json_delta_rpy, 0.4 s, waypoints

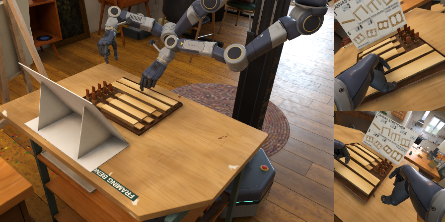R 418 -561 121, 10 29 -95, 96 21 17, 40, tips 15 9 124, 15 84 125, 6 44 74, -10 40 66, -22 39 60. L 411 -334 50, 0 -25 -97, -100 -2 0, 28, tips 15 -17 125, 15 -76 125, 6 -44 74, -10 -40 66, -21 -39 60. Base. Camera 1358 513 778, -66 -50 -56, -62 78 3

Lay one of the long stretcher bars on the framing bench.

{"right": {"position": {"x": 0.4, "y": 1.1, "z": 0.6}, "thumb": {"thumb_x": 0.5, "thumb_y": -0.6, "thumb_z": -0.3}, "index": {"index_x": -0.3, "index_y": -0.6, "index_z": -0.1}, "middle": {"middle_x": -0.7, "middle_y": 0.0, "middle_z": -0.1}, "ring": {"ring_x": 0.6, "ring_y": 0.0, "ring_z": -0.2}, "little": {"little_x": 0.2, "little_y": -0.2, "little_z": 0.6}}, "left": {"position": {"x": 0.9, "y": -2.4, "z": -1.1}, "rotation": {"roll": -0.4, "pitch": -0.1, "yaw": 0.0}, "thumb": {"thumb_x": 0.0, "thumb_y": 0.1, "thumb_z": 0.0}, "index": {"index_x": -0.3, "index_y": 0.1, "index_z": 0.2}, "middle": {"middle_x": 0.0, "middle_y": 0.0, "middle_z": -0.5}, "ring": {"ring_x": 0.0, "ring_y": 0.0, "ring_z": 0.1}, "little": {"little_x": 0.3, "little_y": -0.3, "little_z": 0.3}}}
